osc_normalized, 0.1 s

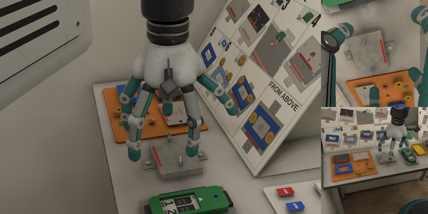R 450 -53 87, 0 0 -100, 55 83 0, 111, tips 0 -59 153, 79 -25 146, 39 53 152, -39 53 152, -108 -35 133. Camera -45 -233 427, 81 31 -50, 36 -93 -1

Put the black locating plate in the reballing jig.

[0.000, 0.000, 0.000, 0.000, 0.000, 0.000, -0.27, 0.000, 0.010, -0.006, 0.000, 0.000, 0.000, -0.008, -0.012, -0.004, 0.008, -0.012, -0.004, 0.000, 0.000, 0.000]
